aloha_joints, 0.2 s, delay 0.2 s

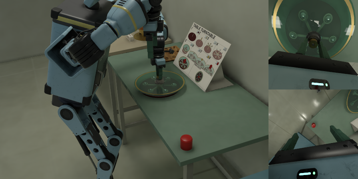R joints 145 57 -94 103 -63 112 -129, 397 -318 463, 0 0 -100, 0 100 0, 110. L joints 98 44 -105 125 -107 76 106, 354 173 82, 0 0 -100, 39 -92 0, 38. Torso joints 477. Base. Camera 575 -1496 976, -19 84 -50, 98 18 -7
[1.714, 0.776, -1.835, 2.174, -1.875, 1.331, 1.847, 0.34, 2.524, 1.002, -1.632, 1.800, -1.094, 1.959, -2.259, 1.00, 0.477, 0.000, 0.000, 0.000]

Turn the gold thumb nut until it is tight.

[1.652, 0.785, -1.762, 2.174, -1.895, 1.379, 2.700, 0.34, 2.523, 1.002, -1.633, 1.800, -1.094, 1.959, -2.259, 1.00, 0.477, 0.000, 0.000, 0.000]
